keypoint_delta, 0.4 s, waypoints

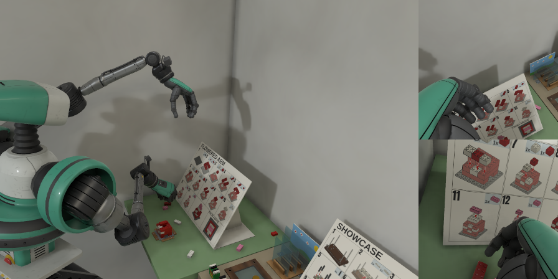R -166 840 1312, -2 94 35, 100 1 1, 22, tips 15 21 124, 15 73 125, 6 43 75, -10 41 66, -21 40 59. L -79 379 1146, 5 94 -35, -91 -10 -40, 45, tips 15 -17 124, 21 -77 125, 4 -77 125, -13 -77 122, -28 -80 109. Base. Camera 878, 1 38 92, 100 -3 0

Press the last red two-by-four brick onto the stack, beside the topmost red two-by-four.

R504517503494498501503499502t500500500i500500500m500500500r500500500l499500500 L500500500496500498504501502t500500500i500500500m500500500l500500500 B500500500
